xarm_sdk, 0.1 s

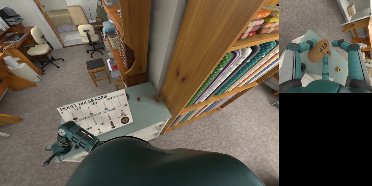R 387 417 853, 24 70 -67, 93 4 37, 50, tips 0 -35 152, 25 14 151, -31 18 153. Base. Head -24 52. Camera 98 -31 1543, 56 -25 -79, -41 -91 0
arm.set_servo_cartesian([386.6, 416.7, 852.5, 151.2, -40.2, 111.9])
arm.set_gripper_position(287)
arm.move_thumb(0.0, -35.4, 152.4)
arm.move_index(24.8, 14.3, 151.4)
arm.move_middle(-31.0, 17.9, 152.5)
base.move(0.0, 0.0, 0.0)
head.move(-24.1, 52.1)

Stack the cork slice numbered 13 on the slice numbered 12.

arm.set_servo_cartesian([399.0, 423.3, 866.9, 149.8, -39.1, 110.6])
arm.set_gripper_position(202)
arm.move_thumb(0.0, -31.7, 151.6)
arm.move_index(25.2, 14.4, 151.2)
arm.move_middle(-26.5, 15.0, 151.2)
